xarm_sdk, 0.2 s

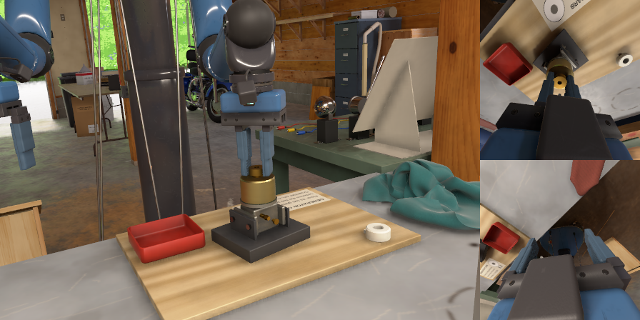R 545 -59 181, 0 0 -100, 0 -100 0, 94. L 481 349 141, 0 0 -100, 18 98 0, 25. Base. Camera 1142 410 334, -96 -13 -26, -11 99 -6
right.set_servo_cartesian([545.0, -59.1, 181.1, 180.0, 0.0, 0.0])
right.set_gripper_position(850)
left.set_servo_cartesian([481.2, 349.1, 141.5, -179.9, 0.0, 169.4])
left.set_gripper_position(226)
base.move(0.0, 0.0, 0.0)

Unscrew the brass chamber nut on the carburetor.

right.set_servo_cartesian([545.3, -58.9, 180.9, 180.0, 0.0, 0.0])
left.set_servo_cartesian([481.4, 349.2, 141.1, -179.9, -0.1, 183.4])
left.set_gripper_position(335)
base.move(0.2, 0.1, 0.0)
